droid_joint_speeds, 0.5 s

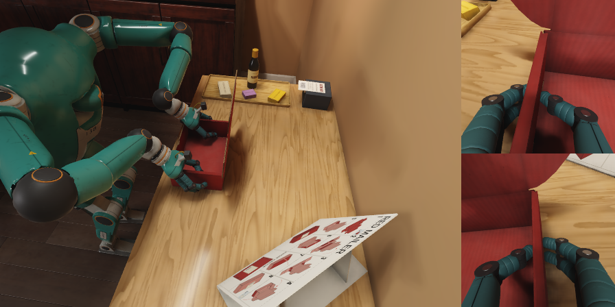R joints 107 70 -99 130 -151 70 18, 544 -175 813, 71 1 -71, -3 -100 -5, 9, tips 0 -13 143, 12 13 144, -12 14 144. L joints 107 44 -92 116 -144 90 20, 552 70 801, 70 13 -70, 12 -99 -7, 4, tips 0 9 143, 12 -11 146, -12 -12 145. Torso joints 383. Base. Camera 660 -677 1499, -4 68 -73, 100 8 3

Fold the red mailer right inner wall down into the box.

[0.03, -0.12, -0.03, -0.04, 0.05, 0.16, -0.07, 1.00, 0.000, -0.018, 0.008, 0.000, 0.012, 0.004, 0.000, 0.013, 0.003, 0.00, 0.00, 0.00, 0.00, 0.00, 0.00, 0.00, 1.00, 0.000, 0.000, 0.000, 0.000, 0.000, 0.000, 0.000, 0.000, 0.000, 0.000, 0.000, 0.000, 0.000]
